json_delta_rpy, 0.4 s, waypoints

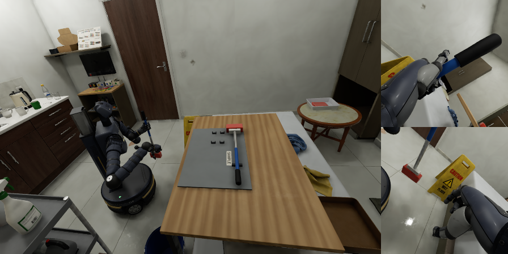R 355 -310 668, 6 9 -99, 55 83 10, 41, tips 15 8 124, 15 85 125, 7 43 74, -10 40 66, -21 39 60. L 405 -14 805, 78 -56 28, -56 -82 -11, 0, tips 64 -97 78, 22 -39 61, 6 -39 52, -12 -37 47, -28 -35 52. Base. Camera 300 -1528 1583, 26 82 -51, 91 -38 -14

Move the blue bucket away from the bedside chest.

{"right": {"position": {"x": 0.1, "y": -0.1, "z": 0.0}, "grip": 0.44, "thumb": {"thumb_x": 0.0, "thumb_y": 0.2, "thumb_z": 0.0}, "index": {"index_x": 0.0, "index_y": 0.1, "index_z": 0.0}, "middle": {"middle_x": 0.0, "middle_y": 0.8, "middle_z": -0.5}, "ring": {"ring_x": -0.1, "ring_y": 0.7, "ring_z": -0.1}, "little": {"little_x": 0.7, "little_y": 0.0, "little_z": -0.6}}, "left": {"position": {"x": 0.1, "y": -0.1, "z": 0.2}, "rotation": {"roll": 0.1, "pitch": 0.2, "yaw": 0.0}, "thumb": {"thumb_x": 0.5, "thumb_y": 1.2, "thumb_z": 1.4}, "index": {"index_x": -0.1, "index_y": -1.6, "index_z": -3.5}, "middle": {"middle_x": -0.5, "middle_y": -4.5, "middle_z": 0.4}, "ring": {"ring_x": -0.5, "ring_y": -3.2, "ring_z": -1.2}, "little": {"little_x": -0.3, "little_y": -2.1, "little_z": -2.6}}, "base": {"forward": 4.1, "left": -0.1, "turn_left": -2.0}}
